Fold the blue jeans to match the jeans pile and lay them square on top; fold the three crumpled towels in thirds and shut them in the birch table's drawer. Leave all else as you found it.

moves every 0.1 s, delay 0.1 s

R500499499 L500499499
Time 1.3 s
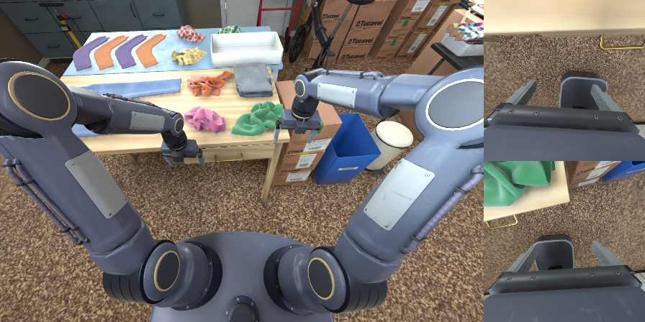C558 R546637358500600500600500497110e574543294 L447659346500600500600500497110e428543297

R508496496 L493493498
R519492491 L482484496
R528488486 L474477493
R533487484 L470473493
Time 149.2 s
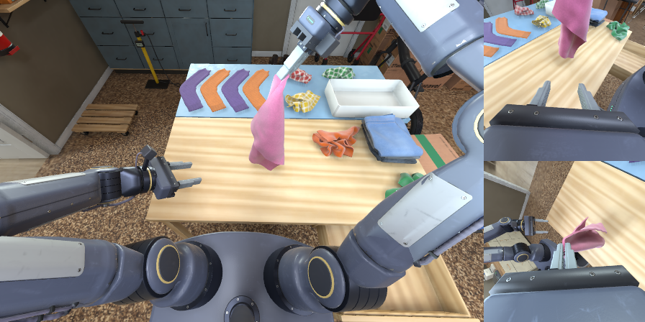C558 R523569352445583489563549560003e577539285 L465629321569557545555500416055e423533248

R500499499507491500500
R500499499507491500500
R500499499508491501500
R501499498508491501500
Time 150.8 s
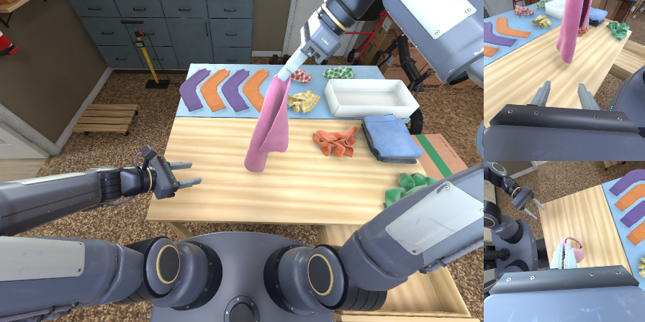C558 R523569352446584499516511598003e580539281 L465629321569557545555500416055e423533248

R500499499507492500500
R500499498507492500500
R500499498506493501500
R500499499506493501500
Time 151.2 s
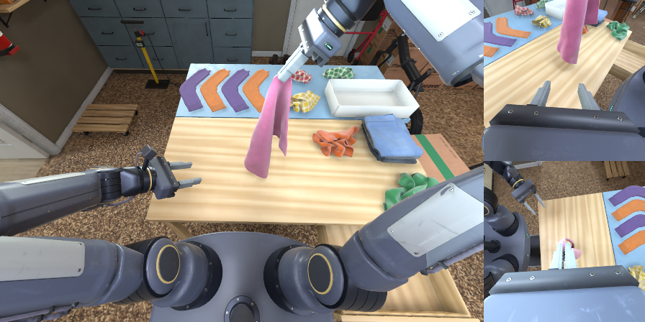C558 R523570352446584501505502600003e581538280 L465629321569557545555500416055e423533248

R500499499506494500500
R500499499504496500500
hold
hold
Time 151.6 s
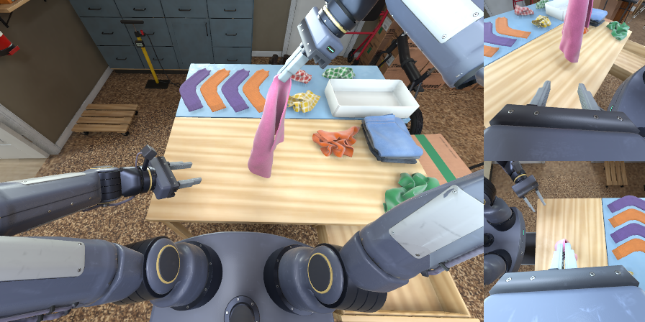C558 R523570352445584502496495600003e581538279 L465629321569557545555500416055e423533248

hold
R500499498
hold
hold
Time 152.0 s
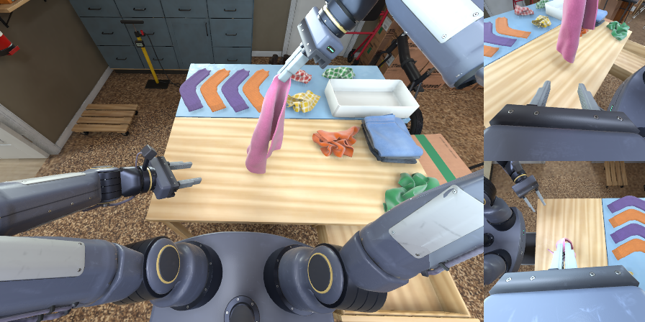C558 R523569352445584502496495600003e581538279 L465629321569557545555500416055e423533248

R500499498
hold
hold
hold
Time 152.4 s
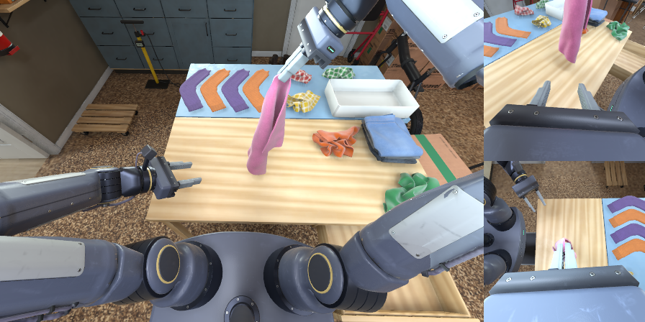C558 R523569352445584502496495600003e581538278 L465629321569557545555500416055e423533248

hold
hold
hold
hold
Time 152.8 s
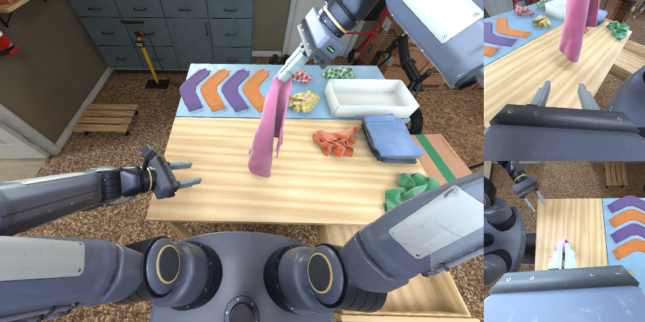C558 R523569352445584502496495600003e581538278 L465629321569557545555500416055e423533248

hold
hold
hold
hold
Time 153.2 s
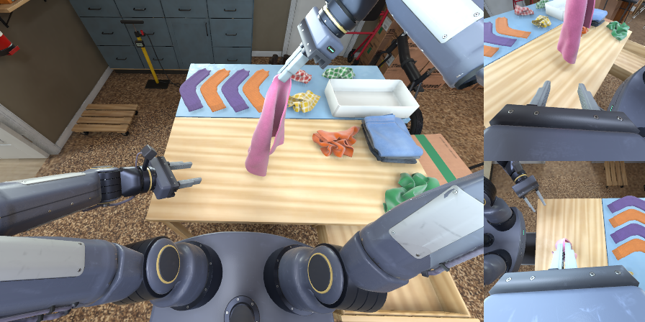C558 R523569352445584502496495600003e581538278 L465629321569557545555500416055e423533248

hold
hold
hold
hold
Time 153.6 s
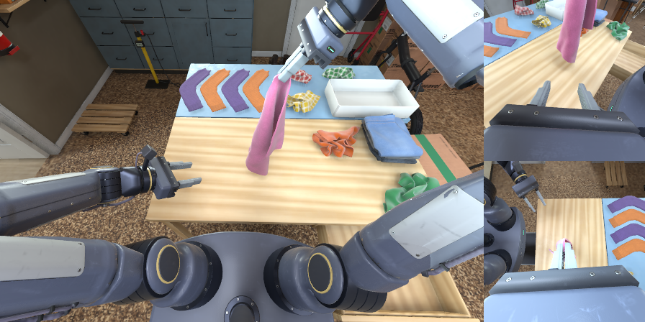C558 R523569352445584502496495600003e581538278 L465629321569557545555500416055e423533248

hold
hold
hold
hold
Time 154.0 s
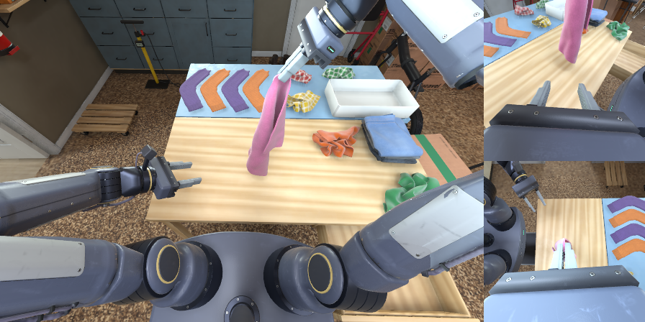C558 R523569352445584502496495600003e581538278 L465629321569557545555500416055e423533248

hold
hold
hold
hold
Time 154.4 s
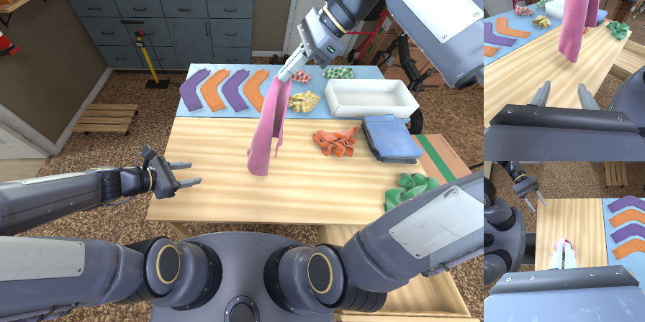C558 R523569352445584502496495600003e581538278 L465629321569557545555500416055e423533248

hold
hold
hold
hold
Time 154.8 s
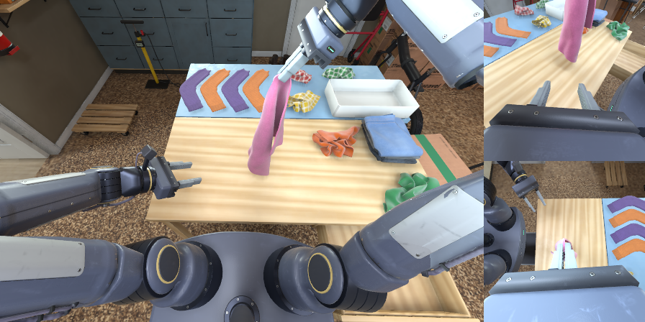C558 R523569352445584502496495600003e581538278 L465629321569557545555500416055e423533248

hold
hold
hold
hold
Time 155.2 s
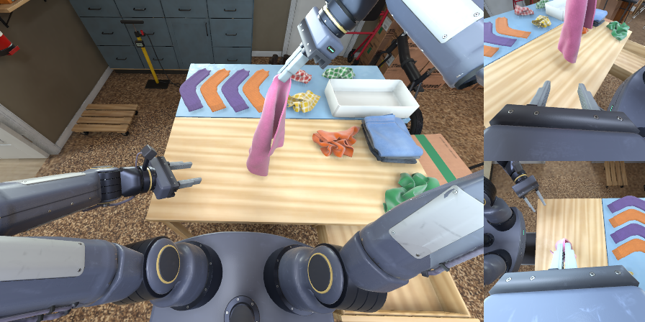C558 R523569352445584502496495600003e581538278 L465629321569557545555500416055e423533248

hold
hold
hold
hold
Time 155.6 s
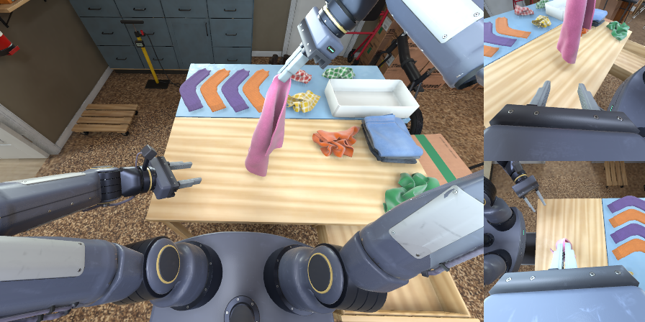C558 R523569352445584502496495600003e581538278 L465629321569557545555500416055e423533248

hold
hold
hold
hold
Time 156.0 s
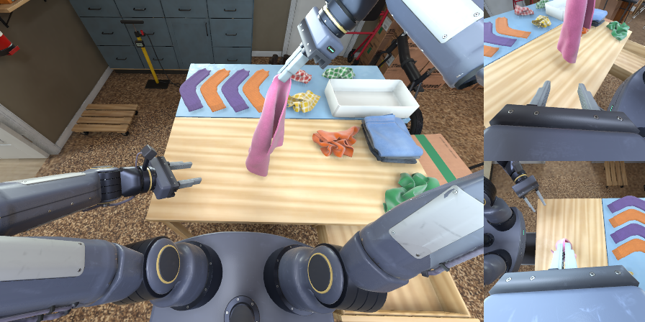C558 R523569352445584502496495600003e581538278 L465629321569557545555500416055e423533248

hold
hold
hold
hold
